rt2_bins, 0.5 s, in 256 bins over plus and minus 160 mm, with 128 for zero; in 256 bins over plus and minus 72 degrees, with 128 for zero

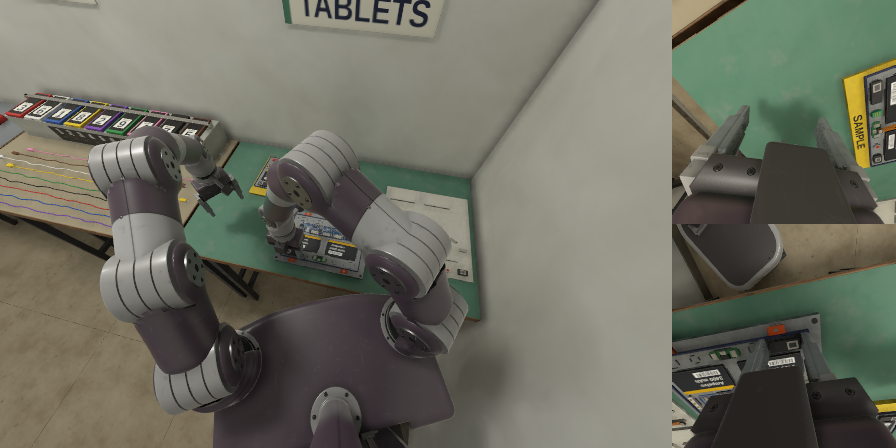R 357 58 29, 0 0 -100, 44 90 0, 48. L 546 243 87, 1 0 -100, 50 -87 1, 94. Base. Camera 10 -13 723, 51 -11 -85, -21 -98 0

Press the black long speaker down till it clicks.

0 129 128 134 128 128 128 125 128 128 128 128 128 128 0 128 128 128
